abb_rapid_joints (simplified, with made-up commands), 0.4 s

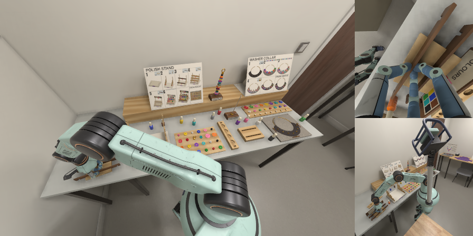R joints -33 59 70 -4 46 57, 515 345 830, 1 1 -100, 93 -37 0, 0, tips 0 -13 145, 5 2 146, -4 2 146. Torso joints 307. Base. Head -43 49. Camera 27 157 1557, 48 -45 -75, -68 -73 0
MoveAbsJ [-32.9,58.6,70.1,-3.9,46.3,57.4], v10, fine, tool0;
g_MoveTo 0.0;
Set_thumb [0.0,-13.3,145.0];
Set_index [5.2,2.4,145.8];
Set_middle [-4.4,2.4,146.1];
Set_torso [307.1];
Set_base [0.0,0.0,0.0];
Set_head [-43.0,48.8];

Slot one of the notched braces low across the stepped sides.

MoveAbsJ [-32.3,50.4,78.2,-3.8,46.2,57.4], v150, fine, tool0;
g_MoveTo 35.9;
Set_thumb [0.0,12.5,128.5];
Set_index [-28.2,-16.0,113.1];
Set_middle [28.8,-17.1,112.4];
Set_base [0.0,-0.1,0.0];
Set_head [-42.9,48.8];
